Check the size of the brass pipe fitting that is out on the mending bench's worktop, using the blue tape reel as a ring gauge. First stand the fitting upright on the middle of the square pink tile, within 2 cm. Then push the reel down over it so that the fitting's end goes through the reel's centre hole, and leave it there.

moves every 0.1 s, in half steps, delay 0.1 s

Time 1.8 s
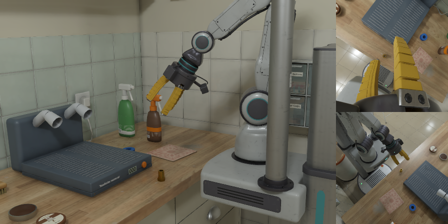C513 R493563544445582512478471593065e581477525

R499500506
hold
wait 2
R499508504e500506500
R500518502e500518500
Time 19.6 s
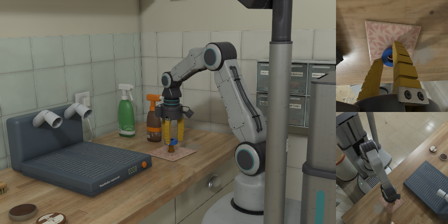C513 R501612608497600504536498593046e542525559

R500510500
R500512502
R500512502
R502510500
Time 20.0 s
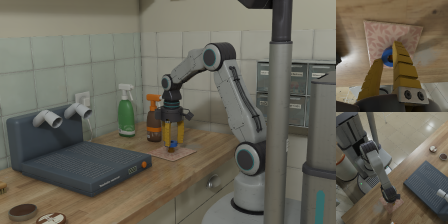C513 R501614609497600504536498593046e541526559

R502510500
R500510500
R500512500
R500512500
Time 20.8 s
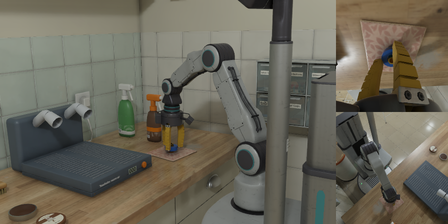C513 R501617608497600504536497593046e540526560

hold
hold
hold
R500500502500500500515
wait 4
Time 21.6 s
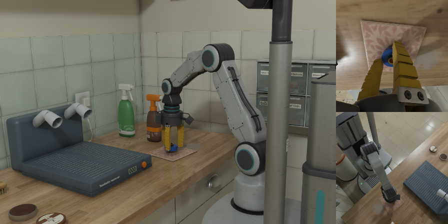C513 R501617608497600504536497593047e540526560

hold
R502500500500500500507
R502488500502500500500
R502470500504500503507
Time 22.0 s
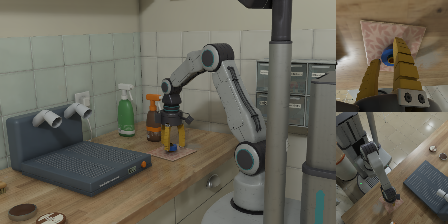C513 R501617608497600504536497593064e541526560

R503456496509500508500
R508448491516500513509
R511446486521500518500
R516450481524500521500
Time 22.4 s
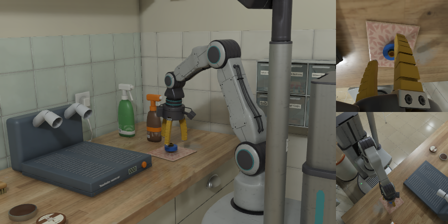C513 R502607607489599513537492593080e549520550

R518454479526500521500
R521456477526500521500
R521462476523500519500
R519468477519500516500
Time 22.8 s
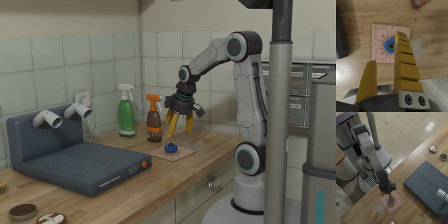C513 R506597602474591532539479590080e562516533

R514476482516500513500
R510484488513500509500
R507490493507500505500
R502496498
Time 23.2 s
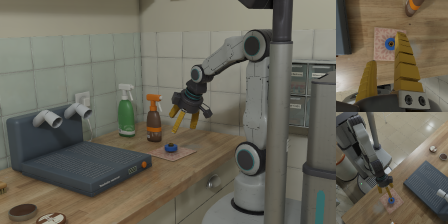C513 R510592598466584542541473587080e569516525

hold
hold
hold
hold
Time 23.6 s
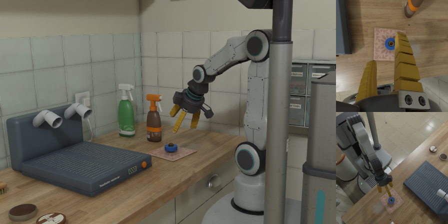C513 R510592598466584542541473587080e569516525

hold
hold
hold
hold
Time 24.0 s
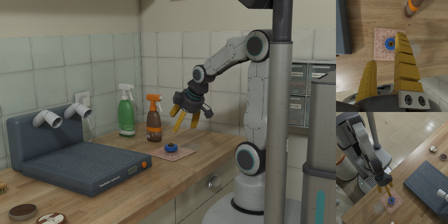C513 R510592598466584542541473587080e569516525

hold
hold
hold
hold
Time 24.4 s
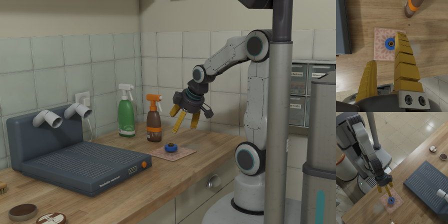C513 R510592598466584542541473587080e569516525

done
